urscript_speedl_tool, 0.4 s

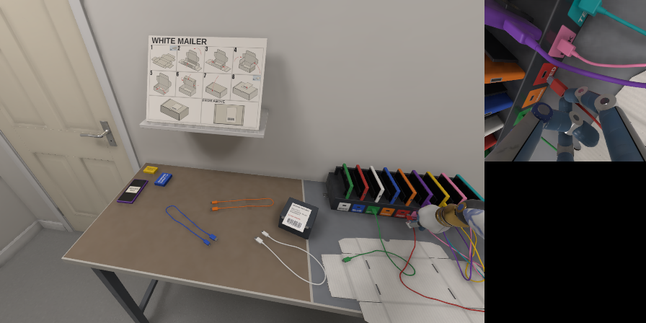R 642 665 521, 8 83 55, -14 56 -82, 12, tips 0 28 100, 6 4 145, -6 4 145. Base. Camera 721, 0 60 80, 100 0 0

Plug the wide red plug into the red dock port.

speedl(in_tool([-0.009, -0.019, 0.033, -0.02, 0.00, 0.00]), a=5)
rq_move(255)
set_thumb([0.000, 0.000, 0.000])
set_index([0.000, 0.000, 0.000])
set_middle([0.000, 0.000, 0.000])
set_base([0.000, 0.000, 0.000])
